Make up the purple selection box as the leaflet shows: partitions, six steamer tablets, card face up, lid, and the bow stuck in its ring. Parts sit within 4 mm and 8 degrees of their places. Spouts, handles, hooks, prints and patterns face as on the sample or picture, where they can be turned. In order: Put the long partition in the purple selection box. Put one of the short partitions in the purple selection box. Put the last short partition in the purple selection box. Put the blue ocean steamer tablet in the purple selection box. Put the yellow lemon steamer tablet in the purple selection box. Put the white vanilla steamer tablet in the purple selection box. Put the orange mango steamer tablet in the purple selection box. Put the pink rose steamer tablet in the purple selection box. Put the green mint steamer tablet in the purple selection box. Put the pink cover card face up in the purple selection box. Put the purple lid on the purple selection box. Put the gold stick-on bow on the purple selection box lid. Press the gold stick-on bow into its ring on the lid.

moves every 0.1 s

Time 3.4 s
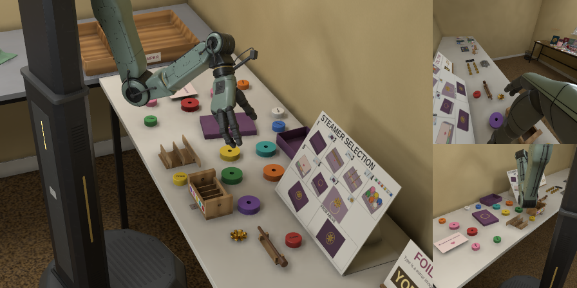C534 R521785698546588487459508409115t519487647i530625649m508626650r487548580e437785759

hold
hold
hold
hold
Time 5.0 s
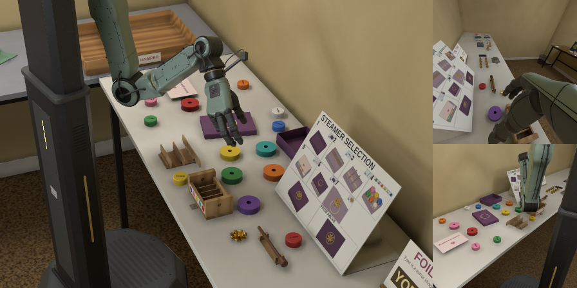C534 R516790703543590500483508402088t520502651i530607650m508610650r487548580e428787762

R490511513500481504500t500502498i500489500m500489500
R490511512500481503500t500506499i500489500m500489500
R490511512499482503500t500509500i500489500m500489500
R490511512499482504500t500510500i500489500m500489500
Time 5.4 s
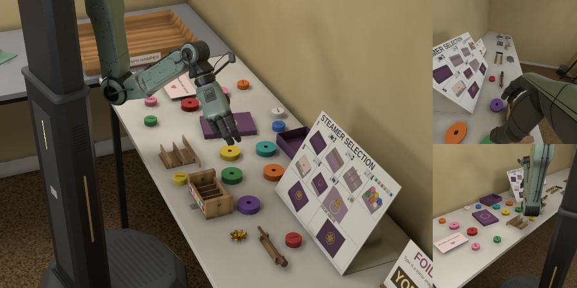C534 R511795709536593510511507401068t520507649i530593650m508596650r487548580e419788765

R491511513499482504500t500511500i500489500m500489500
R491511513499482503500t500511500i500489500m500489500
R491511513498482503500t500511500m500489500
R490511513498482503500t500511500i500494500m500490500
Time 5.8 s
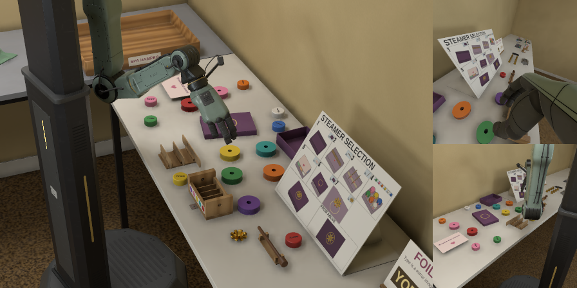C534 R507800715527595517538506408042t520520649i530580650m508583650r487548580e412788769

R490511513498482503500t500511500i500496500m500495500
R490511513498482503500t500511500m500496500
R491511513498481503500t500503499i500497499m500498499
R491511513497481502500t501513497i499492498m500492498r500500498
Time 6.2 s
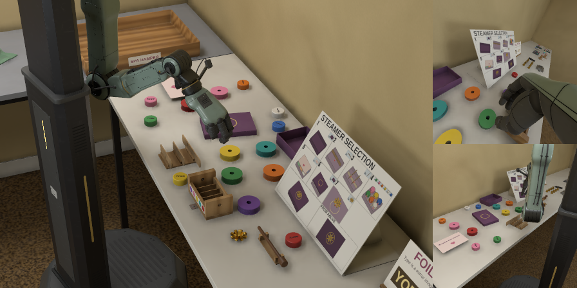C534 R502804720517596520562505422024t520532649i530576650m508576650r487548580e406787773

R490511514497482502500t500502500i501500500m501500500r499500500
R490511514497482502500t499502501i501502501m500501501
R491511513497482502500t499500500i500502500m500501500r500500501
R491511513497482502500t500501500i500502500m500501500
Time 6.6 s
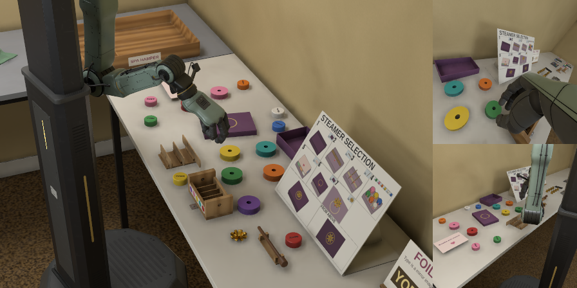C534 R498809726509598519581504442020t519536648i531575650m508575650r486548580e402787777

R490511514497482501500t500501500i500501500m500501500
R490511514497481501500
R490511514496481501500
R490511514496482501500
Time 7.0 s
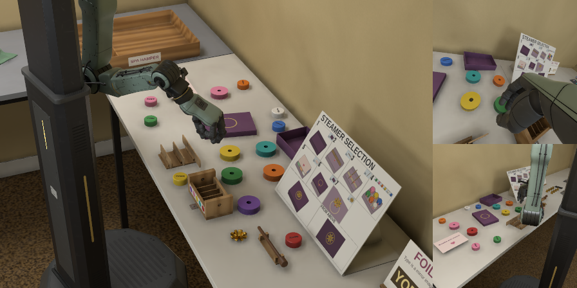C534 R493814732502599514594503467020t519537648i531576650m508575650r487548580e398786781

R490511514497482500500
R490511514497482500500
R490511514496482500500
R489511514496481500500
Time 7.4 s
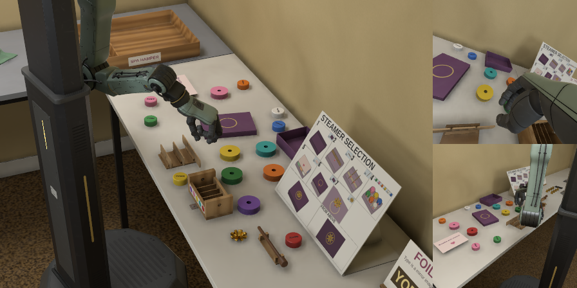C534 R489819738499600508600502494020t519537648i531576650m508576650r487548580e395785784

R489511514497481499500
R490511514497482499500
R490511514497483499500
R491510512498484499500
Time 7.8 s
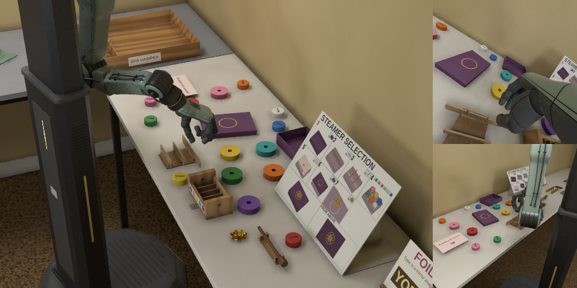C534 R484824744499600503598500522020t519537648i531576650m508576650r487548580e393783787

R492508510498486499500
R495506507498491499500
R496504504499495500500
R498502502500497500500
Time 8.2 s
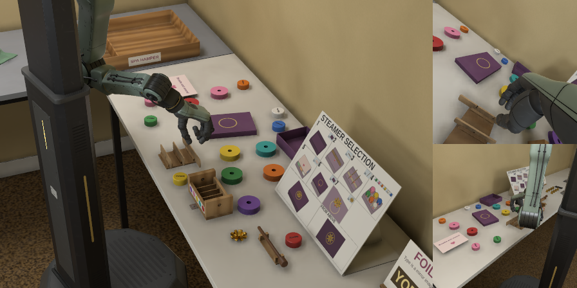C534 R481827747500600500593500536020t519537648i531576650m508576650r487548580e391783788

hold
hold
hold
R498503503
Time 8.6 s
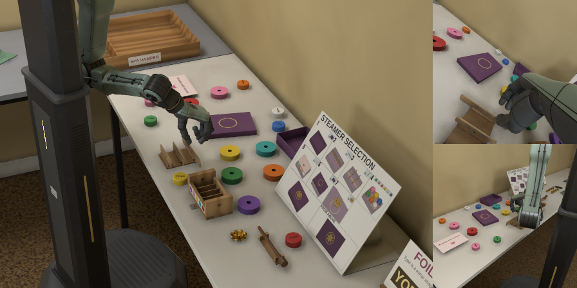C534 R481827748500600500593500537020t519537648i531576650m508576650r487548580e392783788

R497507506
R495513510
R493517513500499500500
R494519510
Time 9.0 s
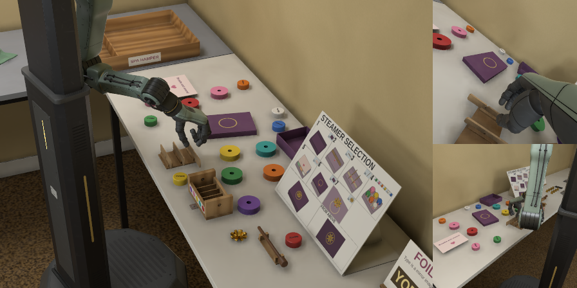C534 R479834752500600500592500538020t519537648i531576650m508576650r487548580e387781791

R497519505
R499515502
R500511501
hold
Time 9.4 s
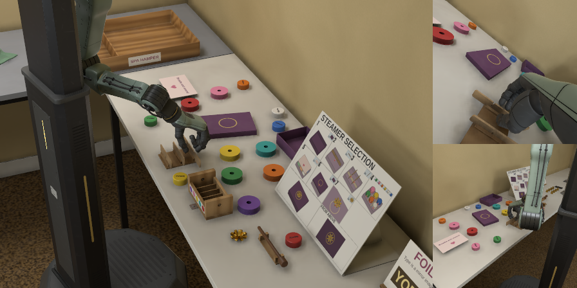C534 R478840753500600500592500538020t519537648i531576650m508576650r487548580e386781791

R500501500
hold
Rt500503500i500497500m500497500
Rt500504500i500495500m500495500
Rt500504500
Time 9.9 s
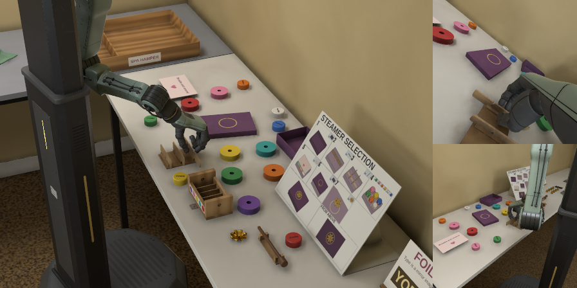C534 R478840753500600500592500538014t520540648i531572650m508572650r487548580e386781791

Rt500504500i500495500m500495500
Rt500504500i500495500m500495500
Rt500504500i500495500m500495500
Rt500504500i500495500m500495500
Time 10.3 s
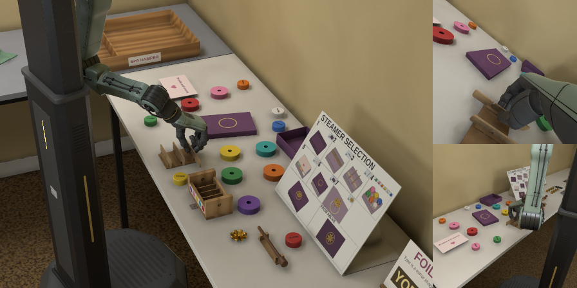C534 R478840753500600500592500538003t520544649i531567650m508566650r487548580e386781791

Rt500504500i500495500m500495500
Rt500504500i500496500
Rt500504499i499498499m500499499
Rt501509497i499497498m500497498r500500497
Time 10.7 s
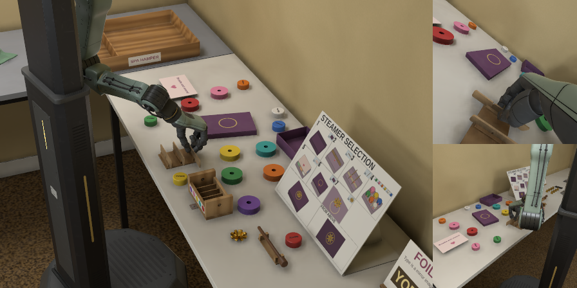C534 R478839753500600500592500538000t520545649i531564650m508564650r487548580e386781791

Rt501513495i498495497m499495496r500500496
Rt501511496
Rt501512496i499493498m499493497r500500496
hold
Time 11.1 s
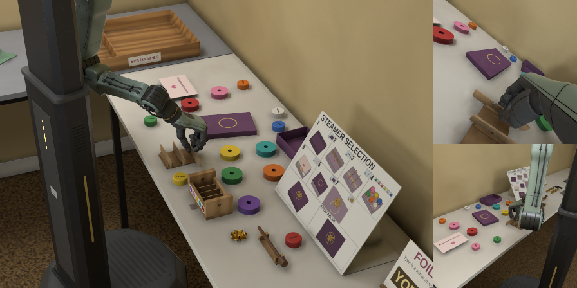C534 R478840753500600500592500538000t520547648i531564650m508564649r487548575e386781791

Rr500500497
Rr500501497
R500498500
R500494500r500501497
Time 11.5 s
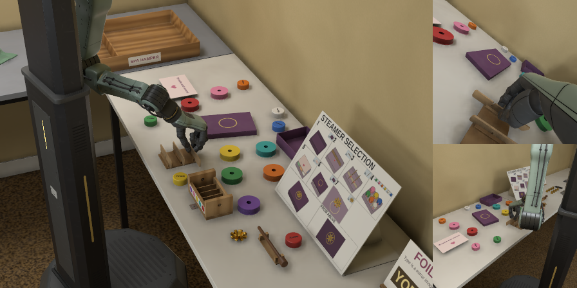C534 R478839753500600500592500538000t520546648i531564650m508564650r487549571e386781791

R500489500
R500485500r500501497
R504479500
R510471500
